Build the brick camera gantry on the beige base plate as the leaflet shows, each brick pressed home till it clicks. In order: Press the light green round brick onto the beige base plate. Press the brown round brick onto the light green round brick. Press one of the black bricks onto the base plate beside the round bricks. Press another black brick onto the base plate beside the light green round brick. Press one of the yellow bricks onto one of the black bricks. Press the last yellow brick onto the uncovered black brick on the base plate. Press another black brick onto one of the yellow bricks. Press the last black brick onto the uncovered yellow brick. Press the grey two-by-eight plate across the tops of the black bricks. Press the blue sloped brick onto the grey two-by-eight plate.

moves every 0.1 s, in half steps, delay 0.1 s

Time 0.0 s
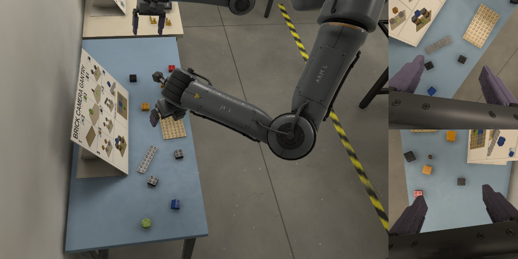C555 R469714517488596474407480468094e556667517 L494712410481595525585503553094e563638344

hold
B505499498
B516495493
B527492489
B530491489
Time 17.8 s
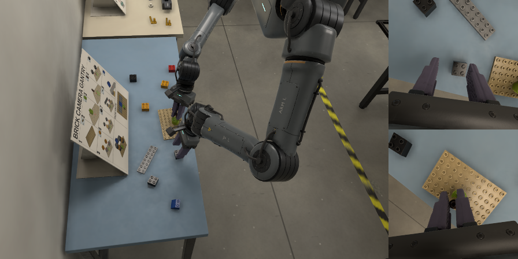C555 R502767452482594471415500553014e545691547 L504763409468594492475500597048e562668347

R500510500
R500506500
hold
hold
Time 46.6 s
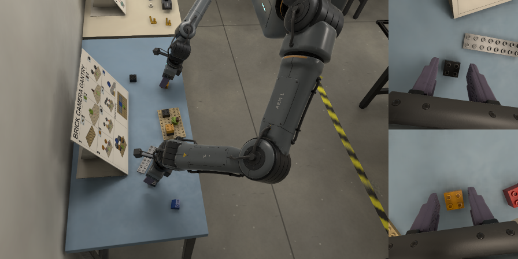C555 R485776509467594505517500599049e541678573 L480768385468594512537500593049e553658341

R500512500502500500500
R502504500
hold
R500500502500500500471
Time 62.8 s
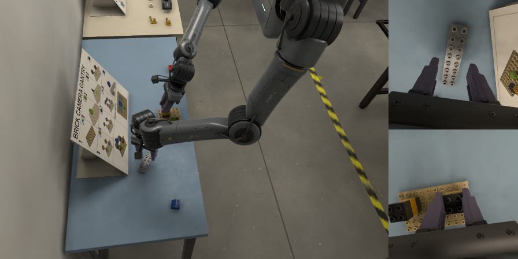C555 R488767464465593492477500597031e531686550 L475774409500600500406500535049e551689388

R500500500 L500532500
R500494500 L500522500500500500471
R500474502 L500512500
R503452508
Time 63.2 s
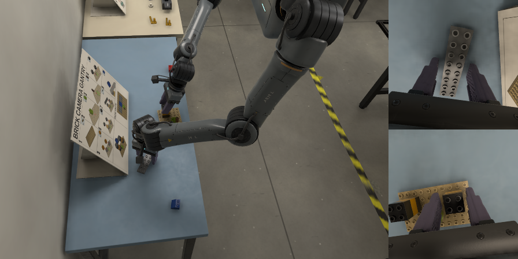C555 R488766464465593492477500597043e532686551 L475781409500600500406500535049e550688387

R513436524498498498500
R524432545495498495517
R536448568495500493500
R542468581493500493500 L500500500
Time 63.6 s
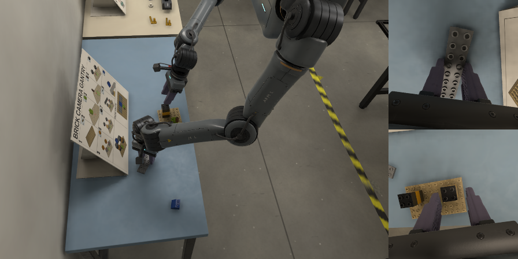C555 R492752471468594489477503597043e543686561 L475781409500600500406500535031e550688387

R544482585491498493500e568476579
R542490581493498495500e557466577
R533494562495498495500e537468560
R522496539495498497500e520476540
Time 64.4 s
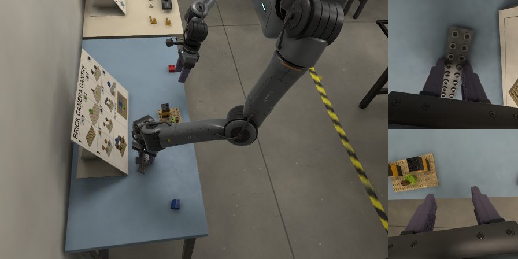C555 R504748493473595482476512596060e556678579 L475781409500600500406500535031e550688387

L500472502
L503442508500498500500
L510424525500492500500
L518418546500484500500
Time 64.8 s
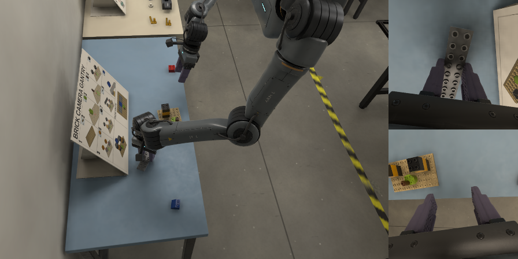C555 R503748493473595482476512596060e556678579 L476772410499600500406500533031e554690390

L530436571500474498500
L539462590500464498500
L542480601500460498500
L543490605500460500500
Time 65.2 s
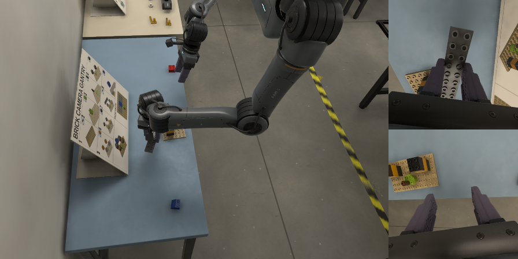C555 R503748493473595482476512596060e556678579 L483760427500600500401500512031e563694405

L541494603500462500500
L537496594500464500500
L528496571500474500500
L518498544500484500500
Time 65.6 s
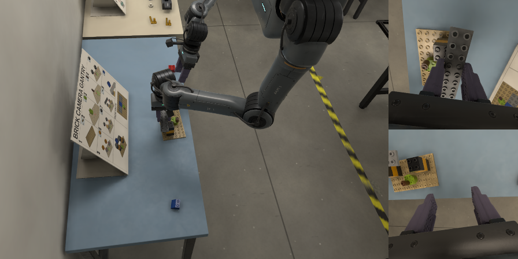C555 R503748493473595482476512596060e556678579 L491759448500600499401500483031e567694408

L509506523502490500500
L504514512
L503514506
L500510502500500500500
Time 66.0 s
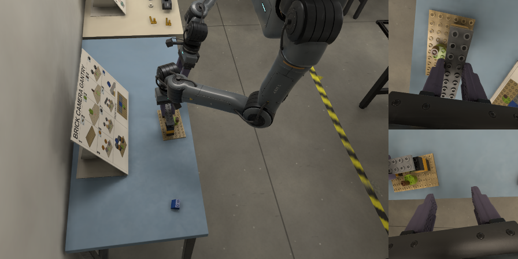C555 R503748493473595482476512596060e556678579 L493760452500600499403500477031e567694408

hold
hold
hold
hold
L500504500
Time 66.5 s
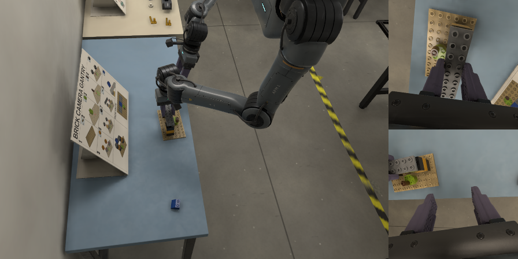C555 R503748493473595482476512596060e556678579 L493761453500600500403500477031e567694408

L498510498
L498512498
L498510500
L500508500
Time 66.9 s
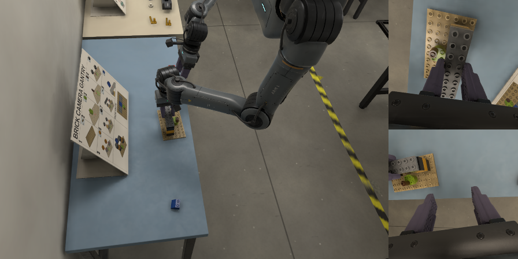C555 R503748493473595482476512596060e556678579 L493764453500600499403500477031e566694407

L500508500
L502512500
L504520499
L504524497
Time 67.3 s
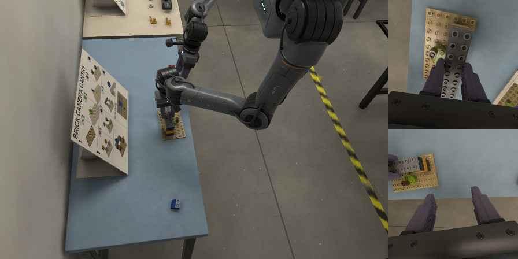C555 R503748493473595482476512596060e556678579 L493764453500600500403500477031e565694406

L506526497
hold
L506520497
hold
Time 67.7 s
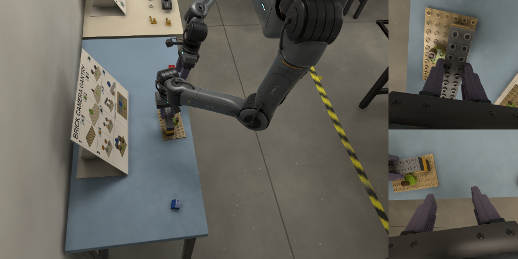C555 R503748493473595482476512596060e556678579 L493766453500600500403500477031e565694406

hold
L504510497500500500514
L500504500500500500512
L500502500
R500498500
hold
L500496498
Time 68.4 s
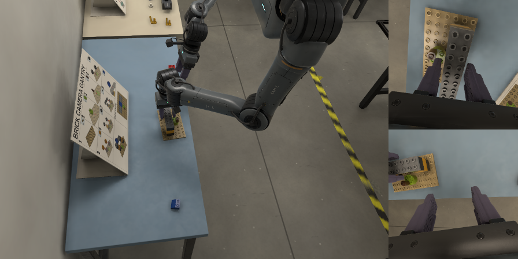C555 R503748493473595482476512596060e556678579 L493766453500600500403500477043e565694406

L501474494500496500500
L504452483500492500500
L507454451500480500500
L512470413500466498506
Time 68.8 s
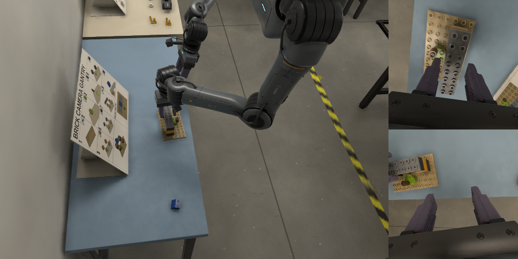C555 R503748493473595482476512596060e556678579 L493759450500600500404500473043e571695408

L515492393500458498500
L515510391498456500500
L515518391498456500500
L515518389500456500500
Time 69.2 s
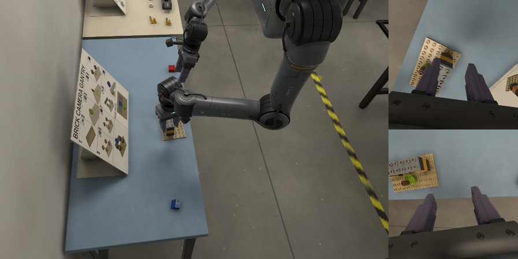C555 R503748493473595482476512596060e556678579 L496758426500600500417500444049e582695406

L515518391500456500500
L515520391498456500500
L515520391498456500500
L515518389498456500500
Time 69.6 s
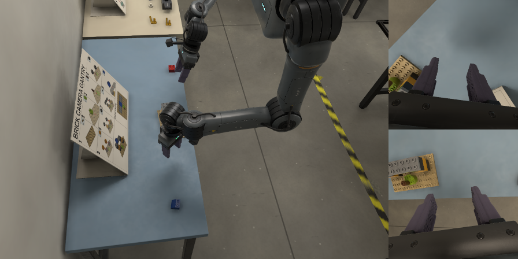C555 R503748493473595482476512596060e556678579 L500762402500600500441500419049e587695405

L513518391500456500500
L513518391500456500500
L514518395498456500500
L515516401498460500500
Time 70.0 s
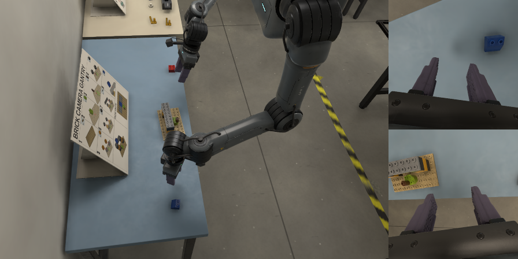C555 R503748493473595482476512596060e556678579 L503766377500600501472501404049e584695405

L511512422498470500500
L507508449500478500500
L503504475
hold
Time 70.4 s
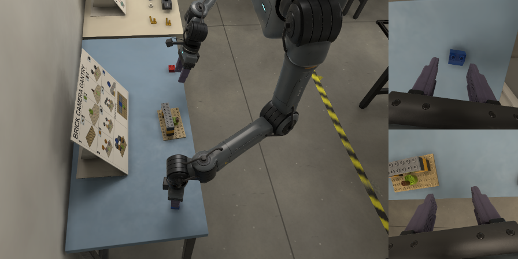C555 R503748493473595482476512596060e556678579 L505769362500600501493501400049e581695403

L500500500498500500500
hold
hold
L500514500
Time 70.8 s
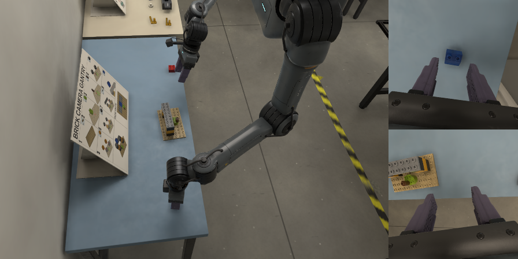C555 R503748493473595482476512596060e556678579 L505769362500600500493500400049e581695402

L502528500
L502536500
L502540500
L500532500
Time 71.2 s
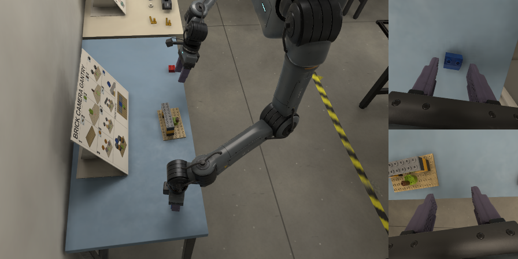C555 R503748493473595482476512596060e556678579 L505774362500600500493500400049e582695400

L500522500
L500512502
hold
L500500500
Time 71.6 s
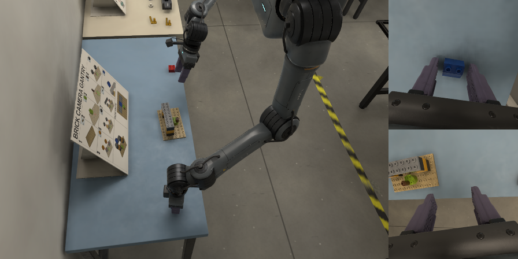C555 R503748493473595482476512596060e556678579 L505779362500600500493500400049e581694397

L500500500500500500471
hold
hold
hold
hold
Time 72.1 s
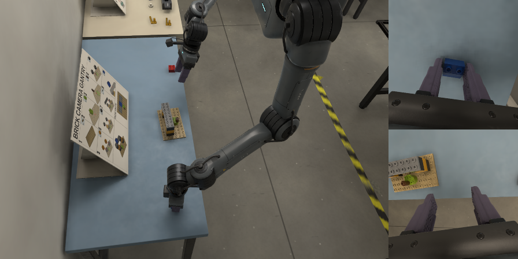C555 R503748493473595482476512596060e556678579 L505779362500600500493500400031e581694397

hold
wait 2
L498478514500514500500
L494458533500530500500
L489458564500556500500
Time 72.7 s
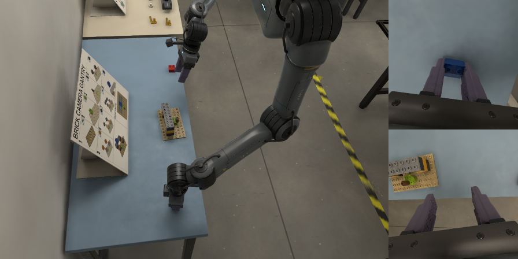C555 R503748493473595482476512596060e556678579 L505776364500600500486500401031e583695399

L484464591502582500500
L484468603502594500500
L485472607502596500500
L485476607500598500500
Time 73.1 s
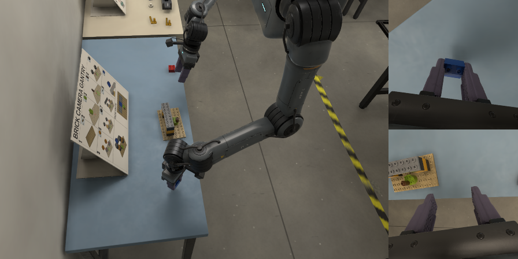C555 R503748493473595482476512596060e556678579 L502768384500600500431500428031e585694400

L483476607500598500500
L483476607502598500500
L481476610502598500500
L483476609500598498500
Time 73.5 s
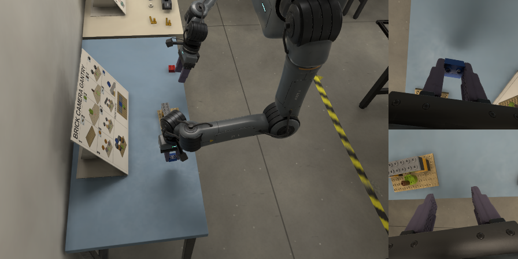C555 R503748493473595482476512596060e556678579 L499763408500600500400500495031e580695401

L483476607500596498500
L483474607502596500500e458500544
L483476607502596500500e464498545
L484480605500594500500e463494539
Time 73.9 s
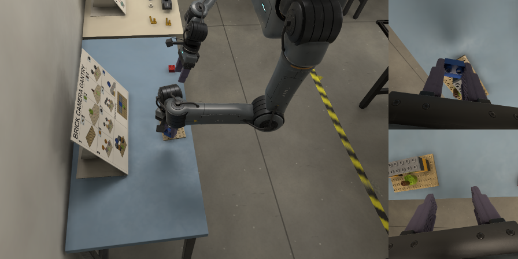C555 R503748493473595482476511596060e556678579 L495757432500600500424500565031e570695409

L485482597500588500500e462494532
L489494568500562500500
L495506539502536500500
L499514518502520500500
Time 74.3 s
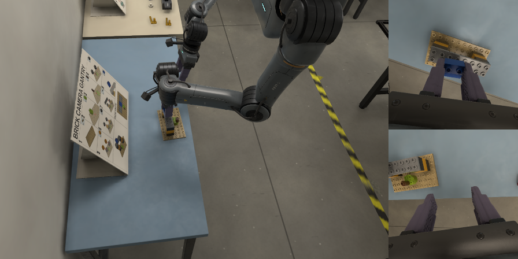C555 R503748493473595482476511596060e556678579 L492755451500600500471500596031e562693413

L497516510500510500500
L499514504
L500512500
hold
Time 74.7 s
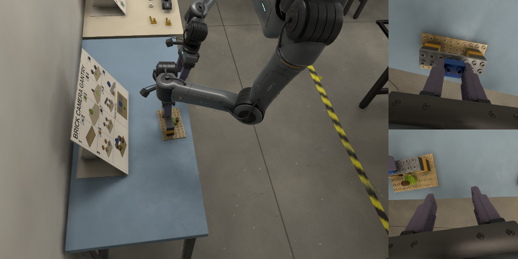C555 R503748493473595482476512596060e556678579 L492758453500600499478501597031e559693409

hold
hold
L500504500502500500500
L500510500
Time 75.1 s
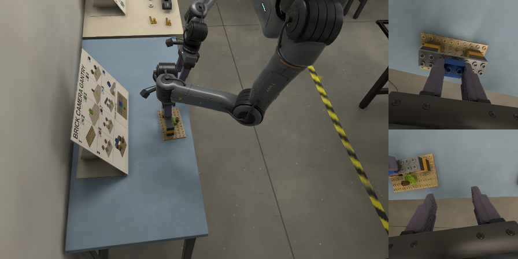C555 R503748493473595482476512596060e556678579 L492759453500600500477500597031e559693409

L500510498
L500510500500500502500
L500510500
L500510498
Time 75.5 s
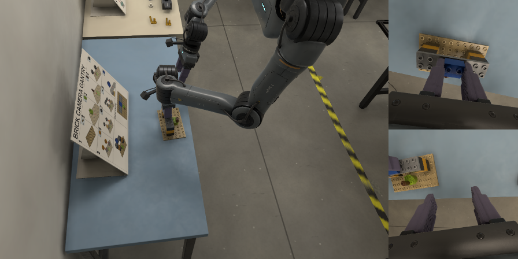C555 R503748493473595482476512596060e556678579 L492761453500600500478499597031e558693406

L500510500
L502512500
L504514499
L504514499
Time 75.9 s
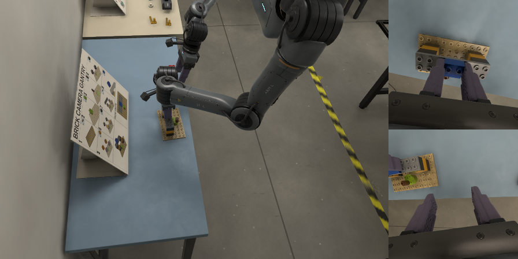C555 R503748493473595482476512596060e556678579 L492762453500600500478499597031e557692405

hold
hold
L502508500500498500515
L500502500500498500512
hold
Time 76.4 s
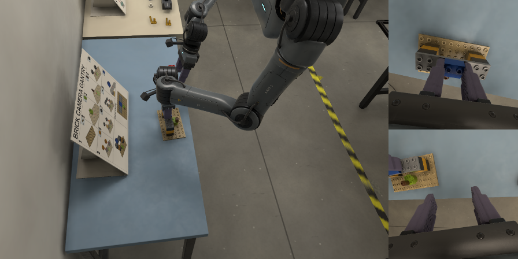C555 R503748493473595482476512596060e556678579 L492762453499600500477500597031e557693405

hold
hold
L500494500
L504472497
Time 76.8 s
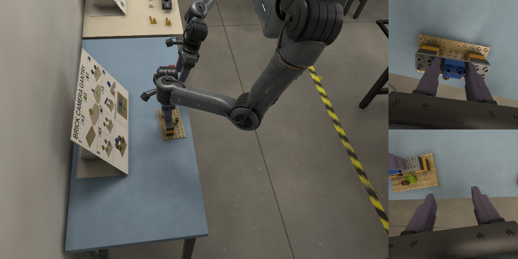C555 R503748493473595482476512596060e556678579 L492762452499600500477500597043e557693405

L511450490503500504500
L530446468506500515500e587514502
L549452443507500523517e609512442
L558470435508500525500e592494378
